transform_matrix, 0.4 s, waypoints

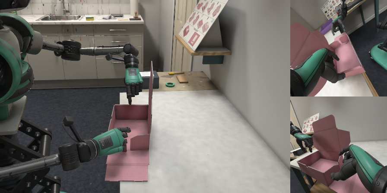R 401 -195 899, 36 77 -53, 91 -17 38, 47, tips 15 5 125, 15 90 126, 6 43 74, -10 41 66, -22 39 59. L 501 46 918, -5 -6 -100, 12 99 -7, 31, tips 15 -16 125, 16 -81 126, 6 -43 70, -10 -42 61, -22 -40 55. Base. Camera 279 -937 1415, 26 86 -43, 96 -28 1
right matrix: -0.204 0.909 0.364 0.401 0.621 -0.167 0.766 -0.195 0.757 0.382 -0.530 0.899; gripper: 0.047; thumb: 0.015 0.005 0.125; index: 0.015 0.090 0.126; middle: 0.006 0.043 0.074; ring: -0.010 0.041 0.066; little: -0.022 0.039 0.059
left matrix: -0.991 0.123 -0.053 0.501 0.127 0.990 -0.062 0.046 0.045 -0.068 -0.997 0.918; gripper: 0.031; thumb: 0.015 -0.016 0.125; index: 0.016 -0.081 0.126; middle: 0.006 -0.043 0.070; ring: -0.010 -0.042 0.061; little: -0.022 -0.040 0.055
base: 0.000 0.000 0.000

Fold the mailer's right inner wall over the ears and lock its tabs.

right matrix: -0.359 0.803 0.476 0.369 0.820 0.027 0.572 -0.219 0.447 0.595 -0.668 0.899; gripper: 0.045; thumb: 0.015 0.008 0.124; index: 0.015 0.087 0.126; little: -0.021 0.039 0.058
left matrix: -0.965 -0.237 -0.115 0.484 -0.226 0.969 -0.104 0.012 0.136 -0.074 -0.988 0.928; gripper: 0.048; thumb: 0.015 -0.004 0.125; index: 0.016 -0.090 0.125; middle: 0.006 -0.043 0.074; ring: -0.010 -0.041 0.066; little: -0.021 -0.038 0.058
